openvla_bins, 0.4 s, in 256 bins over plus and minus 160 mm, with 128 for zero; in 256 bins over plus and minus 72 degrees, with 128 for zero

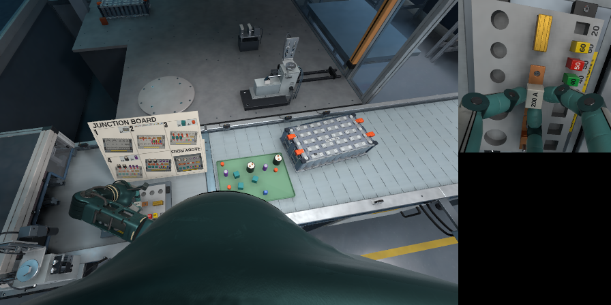R -376 209 770, 5 53 85, -21 84 -51, 18, tips 0 -19 152, 16 9 152, -13 7 151. Base. Camera 843, 0 -50 -87

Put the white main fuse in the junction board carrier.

128 129 131 128 128 127 5 128 128 128 128 128 128 129 128 127 128 128 128
